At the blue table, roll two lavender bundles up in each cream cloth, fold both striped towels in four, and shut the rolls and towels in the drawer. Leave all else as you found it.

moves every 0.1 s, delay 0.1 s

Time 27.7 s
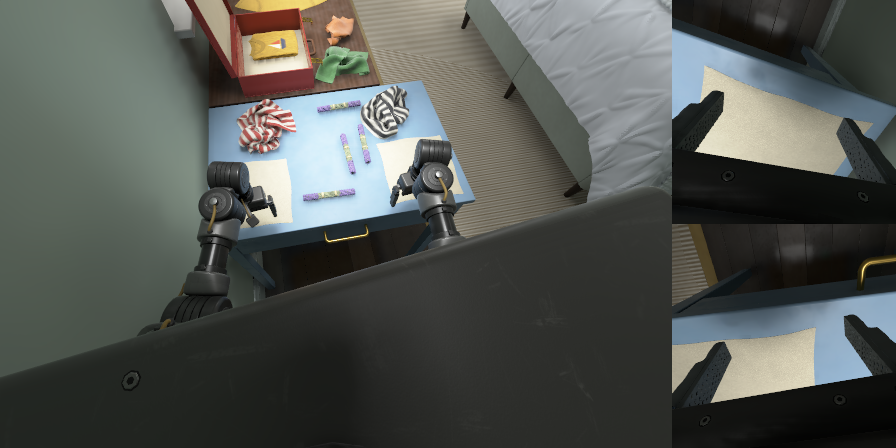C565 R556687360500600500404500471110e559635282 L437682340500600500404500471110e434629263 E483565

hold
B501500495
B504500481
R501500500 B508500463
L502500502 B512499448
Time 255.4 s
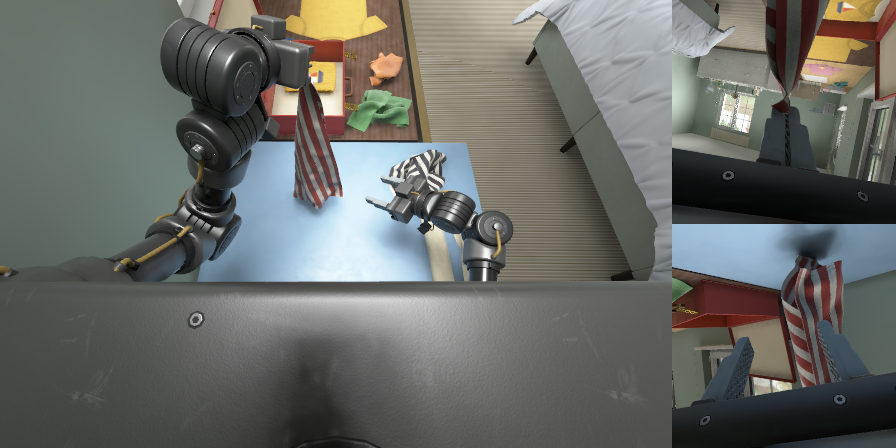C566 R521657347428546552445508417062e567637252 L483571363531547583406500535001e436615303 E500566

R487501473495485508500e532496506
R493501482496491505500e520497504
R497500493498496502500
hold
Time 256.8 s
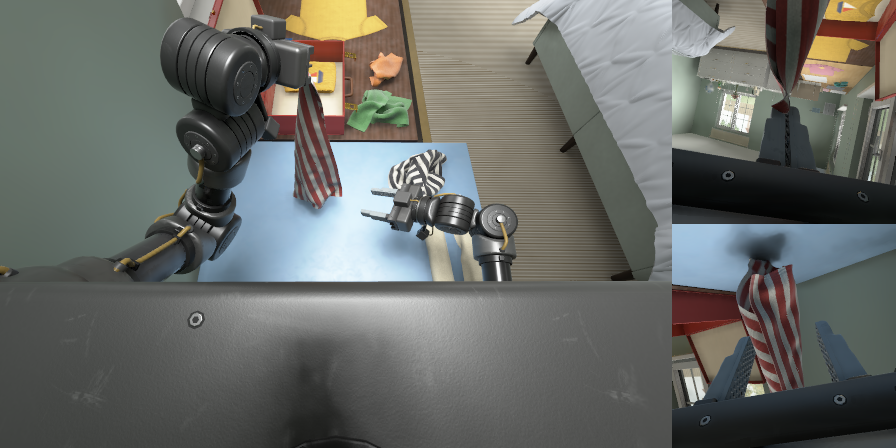C566 R518657340418542539458500409059e576636254 L483571363531547583406500535001e436615303 E500566

R490523524501494502500
R490523525501494502497
R490522524501495502500
R489521522501495502497
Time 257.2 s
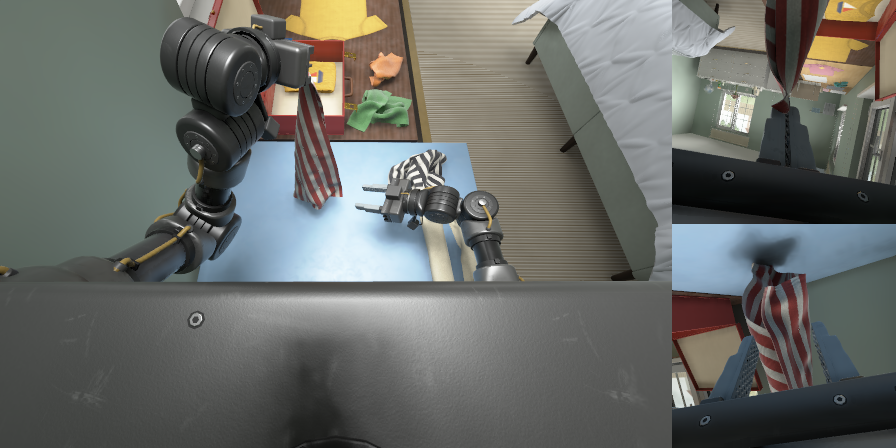C566 R513668350413538532466500406052e578633269 L483571363531547583406500535001e436615303 E500566

R487516515
R486511509500499500497
R485509505
R485507504
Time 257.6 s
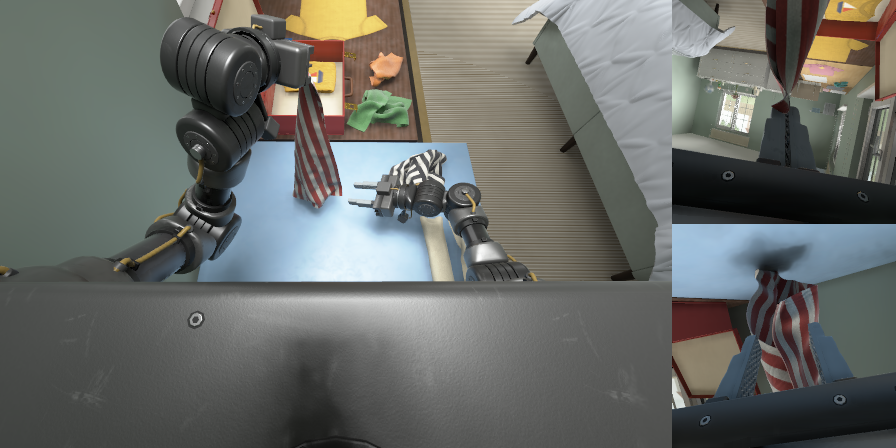C566 R507673355412537529469500405046e574630278 L483571363531547583406500535001e436615303 E500566

R485507505
R485507505
R485507505
R485507505
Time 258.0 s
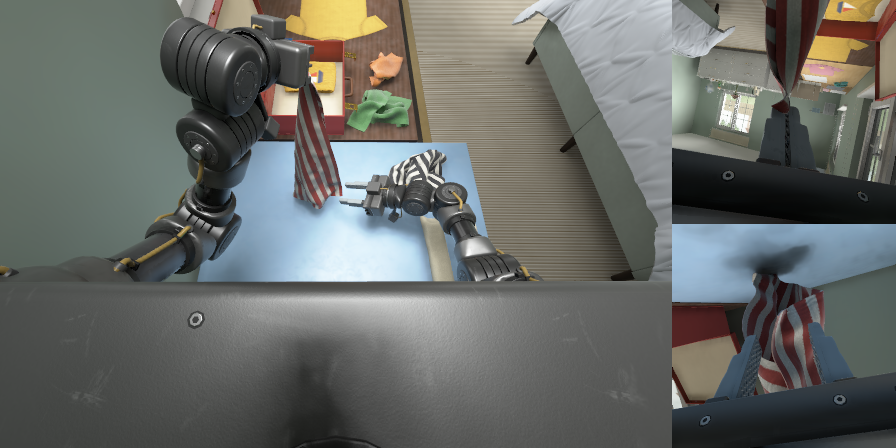C566 R501676358412537529469500405046e570629281 L483571363531547583406500535001e436615303 E500566

R485508504
R486507504
R491504503
hold
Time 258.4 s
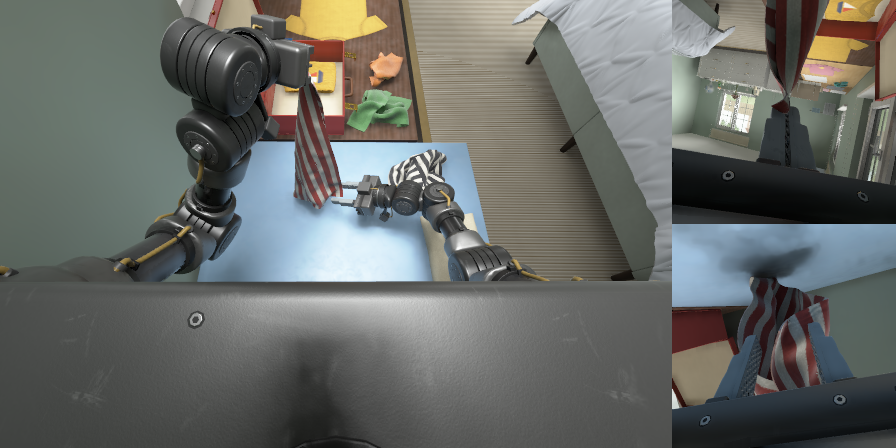C566 R496679359412537529469500405046e567628284 L483571363531547583406500535001e436615303 E500566

hold
hold
hold
hold
hold
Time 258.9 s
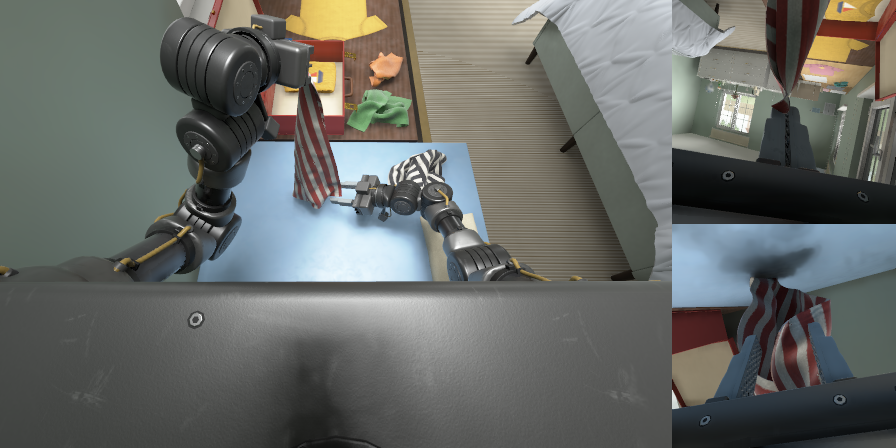C566 R496679359412537529469500405046e567628284 L483571363531547583406500535001e436615303 E500566

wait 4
R500500500500500500484
hold
hold
hold
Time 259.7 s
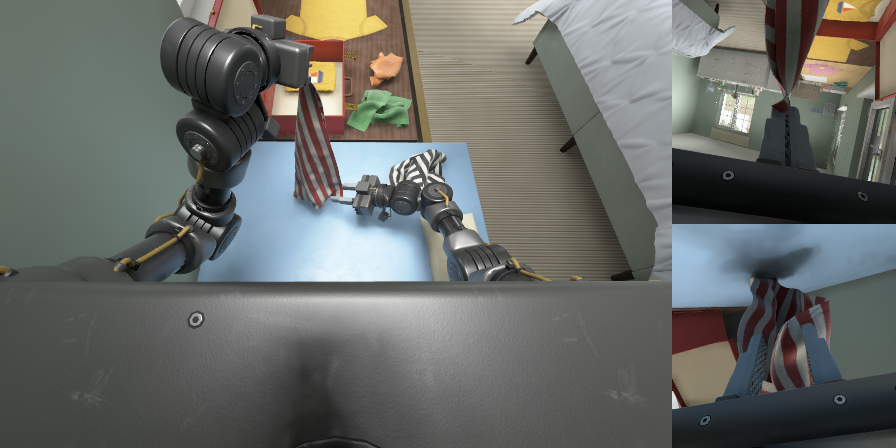C566 R496679359412537529469500405030e567628284 L483571363531547583406500535001e436615303 E500566

R500500500500500500484
hold
hold
hold
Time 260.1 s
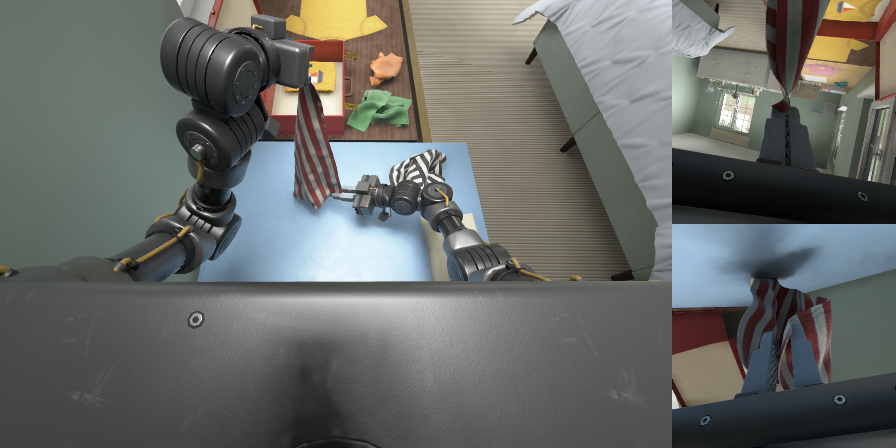C566 R496679359412537529469500405014e567628284 L483571363531547583406500535001e436615303 E500566

R500500500500500500493
R500500500500500500493
R500499499500500500495
hold
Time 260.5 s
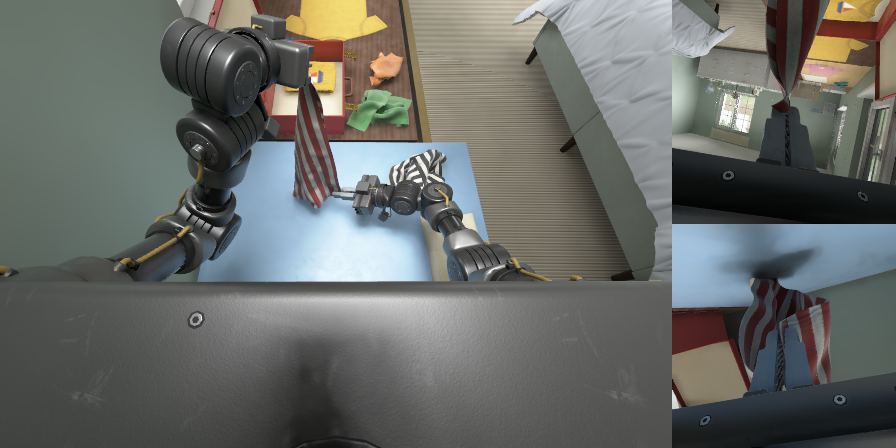C566 R496679359412537529469500405005e567628284 L483571363531547583406500535001e436615303 E500566

R500500500
hold
R500500500
hold
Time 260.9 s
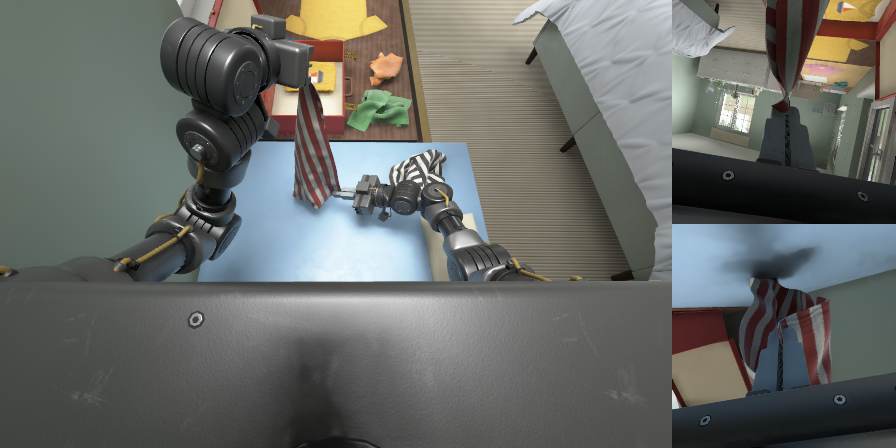C566 R496679359412537529469500405002e567628284 L483571363531547583406500535001e436615304 E500566

hold
hold
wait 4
Le492496505
Le484492509
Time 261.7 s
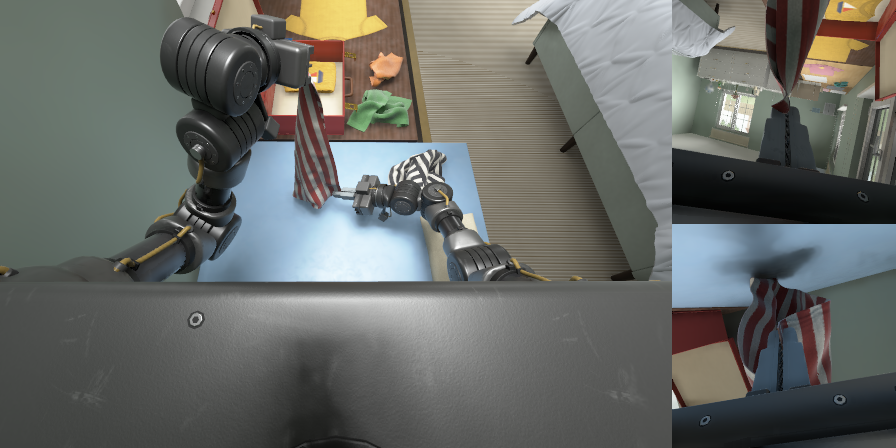C566 R496679359412537529469500405002e567628284 L483571363531547583406500535001e435615304 E500566

Re496500500 Le483491509
Re490500500
Re486501499
Re486501499
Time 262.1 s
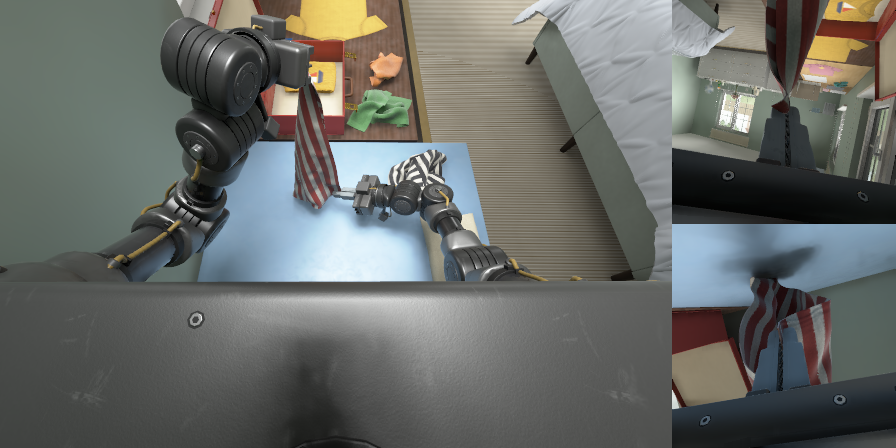C566 R496679359412537529469500405002e565628284 L483571363531547583406500535001e431613306 E500566

R500500500e485500499
Re485500500
R501499504503500497500 L499501501500501502500
R503496513508501493500 L496504503502502505500
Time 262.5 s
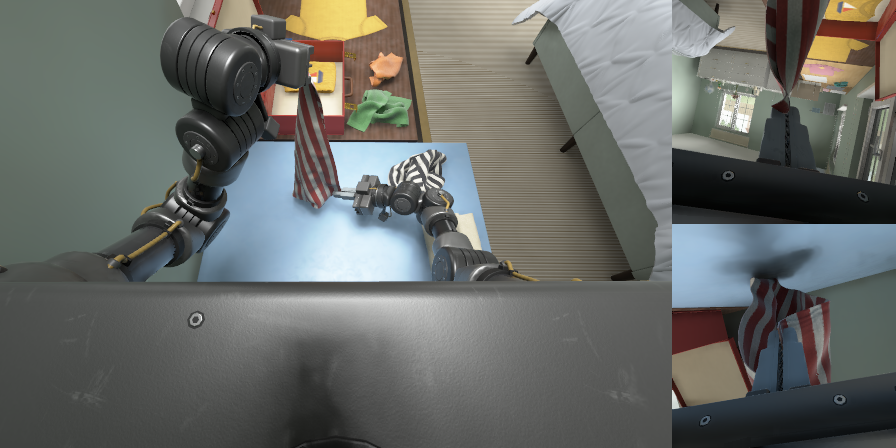C566 R496679360412538530469502405002e558628284 L483571363531547583406499535001e431613306 E500566

R506493520513501489500 L493506505503503508500e491502497
R507490523514502488500 L492507505503504509500e487501498
R508489524514502488500 L491507506503504509500e492503496
R509488523514503488500 L491507505503504509500e498507492
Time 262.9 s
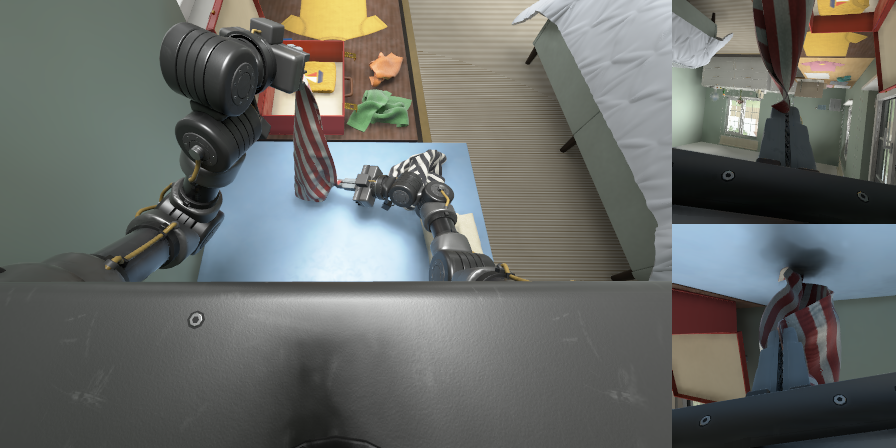C566 R499675368420545539469524408002e557629282 L480574366529547583409487540001e427614305 E500566

R511487522514503488500 L492508505503504510500e499507491
R512485520513503488500 L492508505503503510500e496505493
R512484520512503489500 L492508505503503510500e494505494
R513482520511503489500 L491508505503504510500e495505494
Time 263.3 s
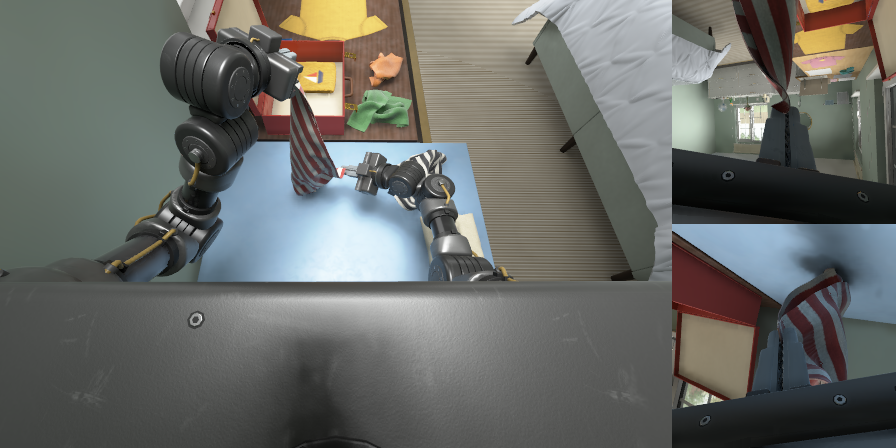C566 R503671376428549549471543414002e557630280 L477577367527547584413475543001e427616303 E500566

R514481519511503489500 L490508505503504509500
R515480517510504488500 L490509505503503509500
R515479515510504489500 L491509504503503510500
R515478513509504490500 L491509503503504510500
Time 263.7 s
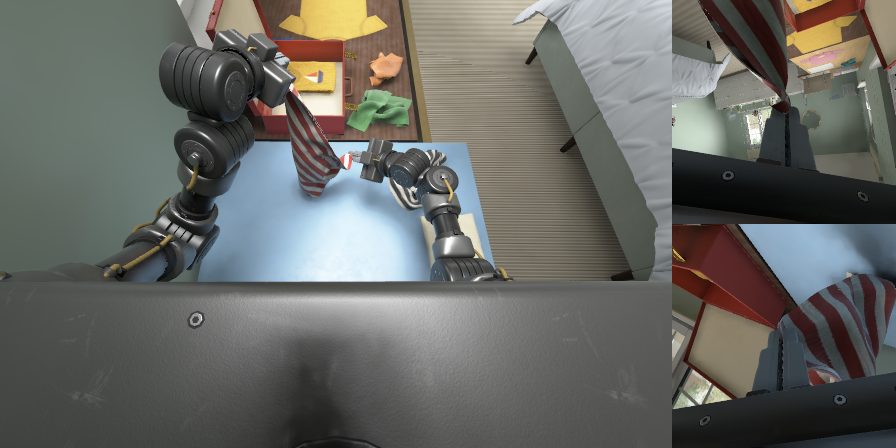C566 R509662384440552561476561424002e559630279 L472581370525548584421460546001e424619299 E500566

R516478512509504490500 L490509503502504510500
R517477511508505490500 L490509504502503510500
R518476510508505490500e502502496 L490509504502503510500
R518475508507505490500 L490510503502504510500
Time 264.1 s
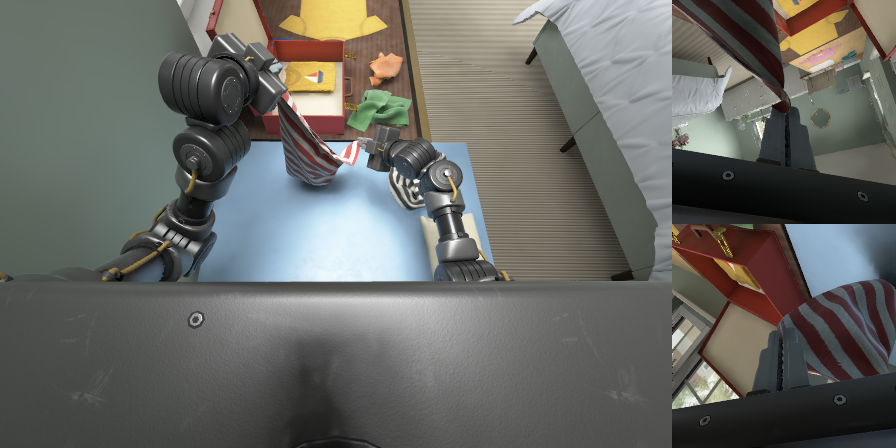C566 R515654388450552569481571432002e560631278 L469584371523548585429449548001e423620297 E500566

R518476506506505491500 L490510503502504510500
R519476504506505491500 L489510503503503511500
R519475503505504491500 L489511503502503511500
R518475501504504492500 L489511502502504510500
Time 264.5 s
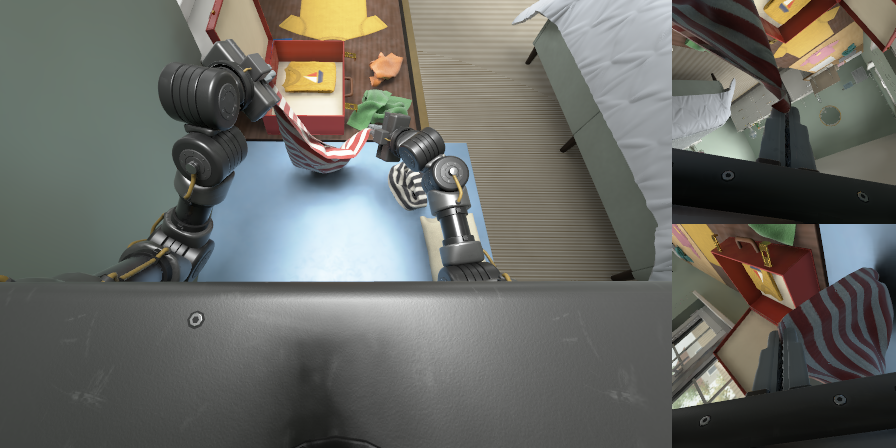C566 R523644391462552577486579440002e562631277 L465588372520549585440438550001e422622293 E500566

R518475500504505492500 L490510502502504510500
R519476498504505493500 L489511502502504510500
R519476496503505493500e508500497 L488510502501504511500
R519477494503504494500e507500498 L489511501501504510500
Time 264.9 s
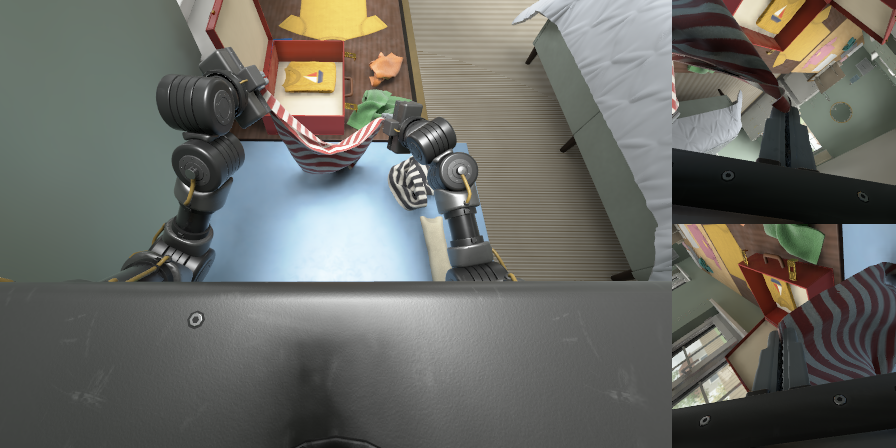C566 R531634390473551581491583445002e566631277 L460593373519550585452429552001e422625289 E500566

R518477492502504494500 L489511501502503511500
R517478491502504494500 L489512501501503511500
R517478490501504495500 L488511501501504511500
R517479488501503495500 L488512500501504510500
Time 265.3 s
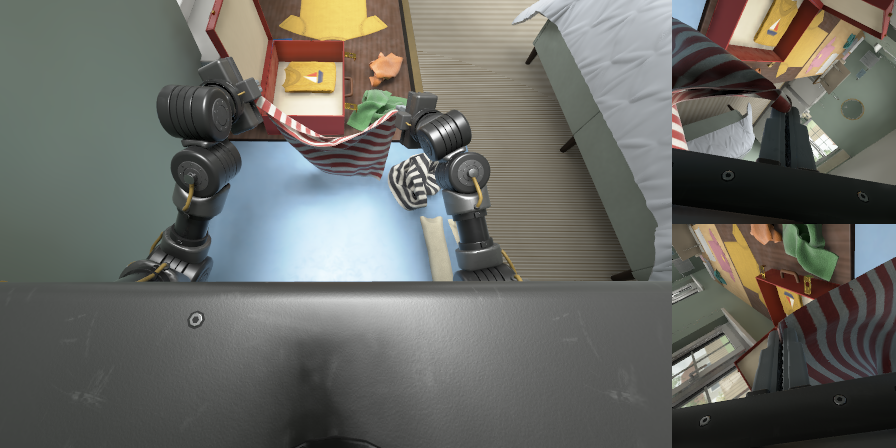C566 R538624387482551584495585447002e570631276 L456597374515551585467422553001e421627285 E500566

R517479487501503496500 L489513500501504511500
R516481485501503496500 L488511500501504511500
R514481484500503497500e496502496 L488512499501504511500
R513482483499502497500e479505494 L488513499501503511500
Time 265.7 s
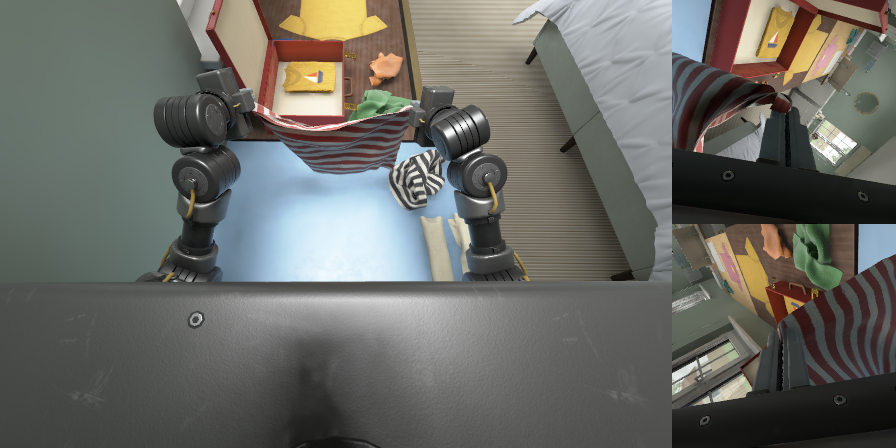C566 R544616381488551585498586448002e574631275 L451602374513552585482417553001e426630280 E500566

R512482483499502498500e461505493 L486513500500504511500
R511482482500501498500e445503493 L486512499500505510500
R511487483500501498500 L491510498500503509500
R509494490 L494505499
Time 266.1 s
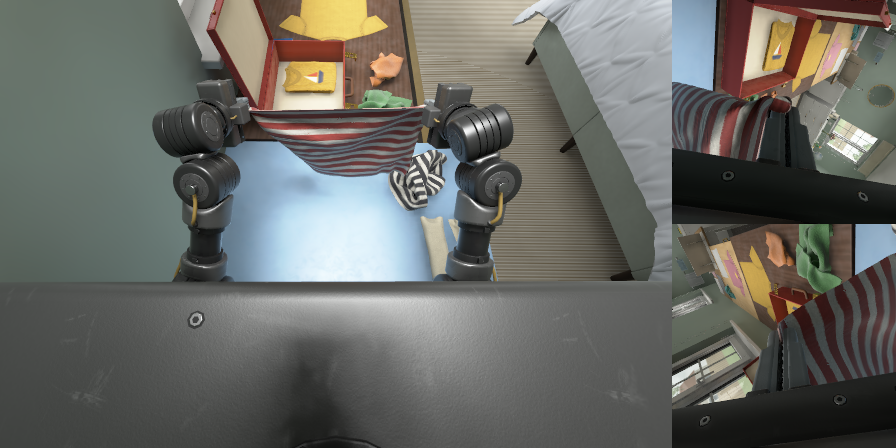C566 R549609374491552585499585448002e559633272 L447608373510553584497415553001e433632274 E500566

hold
hold
R503500501
hold
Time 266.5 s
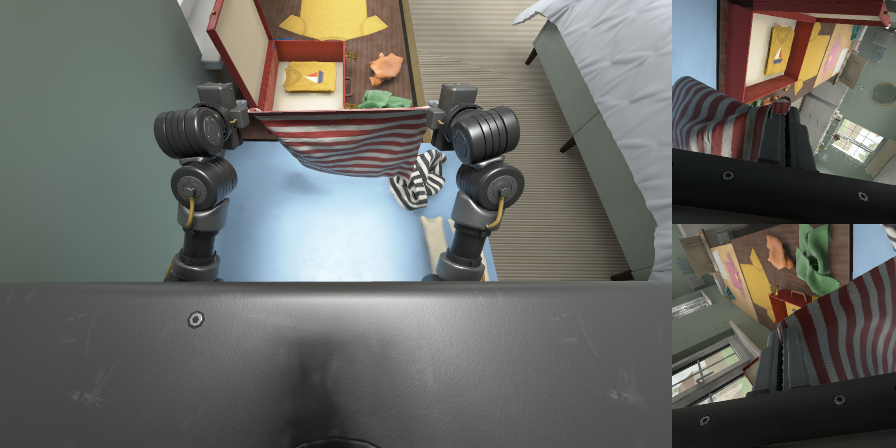C566 R550608372492553585500585447002e552633271 L446608373509553584501415553001e428633273 E500566

hold
hold
hold
hold
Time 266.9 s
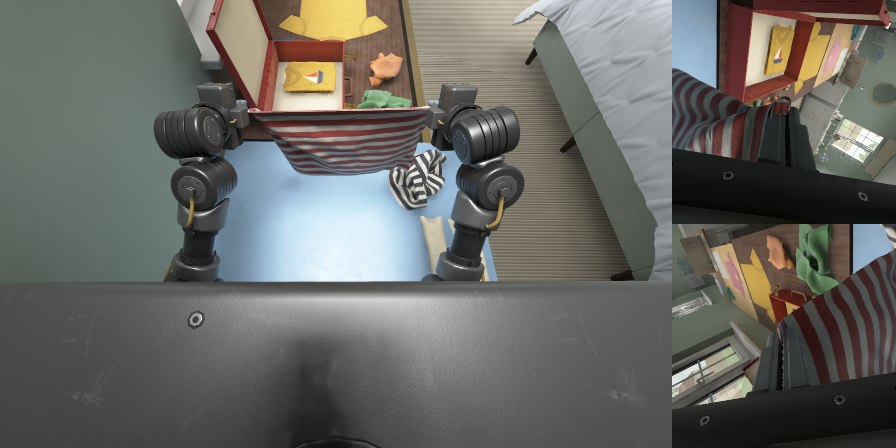C566 R550608373492552585500585447002e552633272 L446608373509553584501415553001e428633274 E500566

L498500501
hold
hold
hold
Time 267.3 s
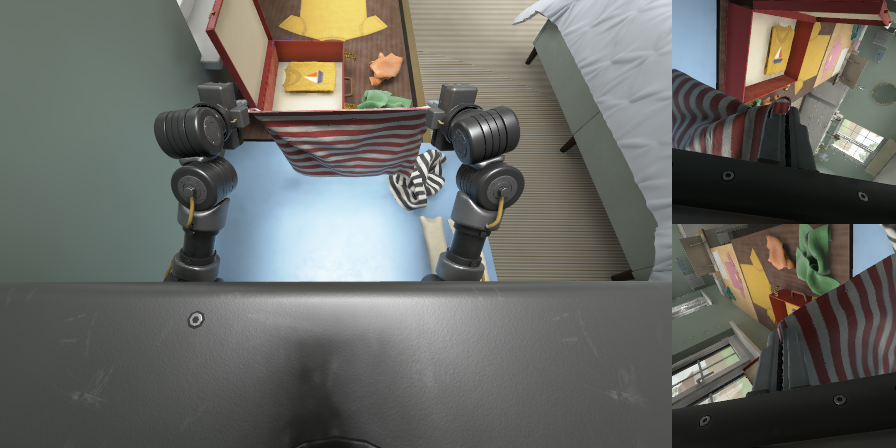C566 R550608372492552585500585447002e551633271 L446608373509553584501415553001e427633274 E500566

hold
hold
hold
hold
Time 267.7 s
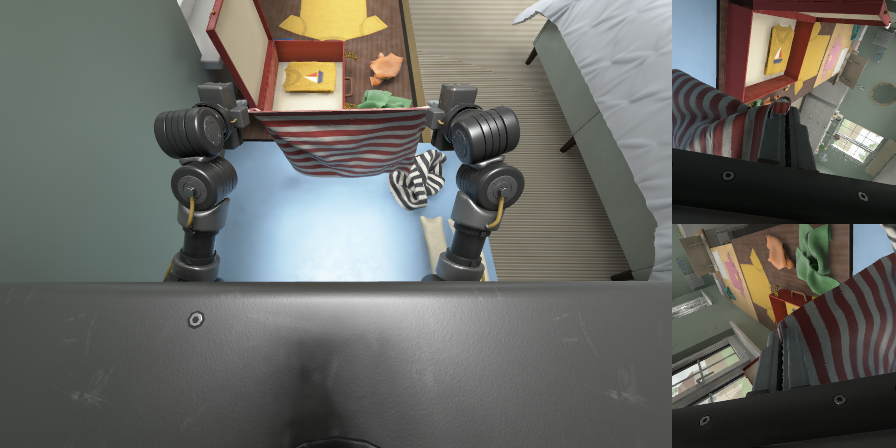C566 R550608372492552585500585447002e552633271 L446608373509553584501415553001e428633273 E500566

hold
hold
hold
hold
